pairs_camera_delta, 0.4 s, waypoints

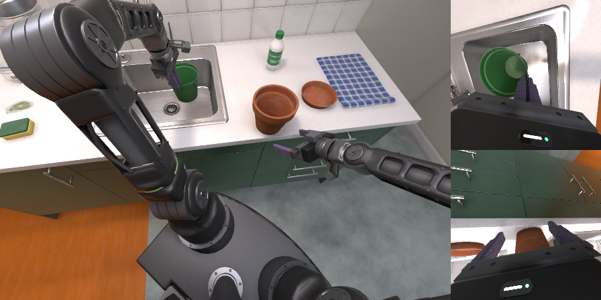R 233 -35 715, -38 -21 90, -85 46 -25, 110. L -186 -253 753, 5 29 95, -23 93 -28, 5. Camera 1562, 0 -48 -88

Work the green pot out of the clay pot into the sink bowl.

R: position x=+21 y=+19 z=-35 rotation rx=-4.7 ry=+2.2 rz=-1.7 | L: position x=-4 y=+45 z=+87 rotation rx=+0.4 ry=-0.1 rz=+0.0 grip=-4
